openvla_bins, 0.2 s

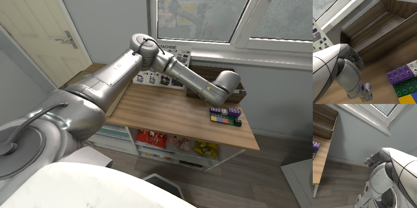R 594 110 280, 0 67 74, 63 -58 52, 104, tips 9 -10 133, 25 112 135, 7 113 135, -11 113 131. L 303 -25 629, 1 66 75, -13 74 -66, 30, tips 14 -18 123, 17 -82 124, 7 -47 80, -11 -44 71. Base. Head 24 48. Camera 532, 0 -67 -74

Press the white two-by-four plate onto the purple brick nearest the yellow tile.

128 128 128 128 128 128 255 128 128 128 128 128 128 128 128 128 128 128 128 90 119 136 127 122 121 69 128 130 128 128 130 128 128 128 128 128 128 128 128 128 128 128 128
